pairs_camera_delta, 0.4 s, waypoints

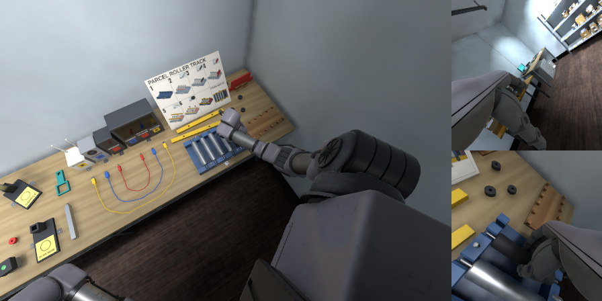R 43 -88 985, -29 53 80, 81 -32 50, 27, tips 15 26 124, 22 68 125, 5 67 125, -12 42 56, -28 40 51. L -487 558 451, 4 75 66, 36 -62 69, 96, tips 15 12 123, 26 -105 124, 5 -106 125, -16 -106 122, -40 -102 103. Base. Head -60 68. Camera 924, 0 -38 -93

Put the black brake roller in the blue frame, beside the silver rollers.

R: position x=+0 y=+0 z=+0 grip=+6 thumb thumb_x=+0 thumb_y=-4 thumb_z=+0 index index_x=+0 index_y=+3 index_z=+0 middle middle_x=+0 middle_y=+3 middle_z=+0 ring ring_x=+0 ring_y=+0 ring_z=+0 little little_x=+0 little_y=+0 little_z=+1 | L: position x=+0 y=+0 z=+0 thumb thumb_x=+0 thumb_y=+0 thumb_z=+0
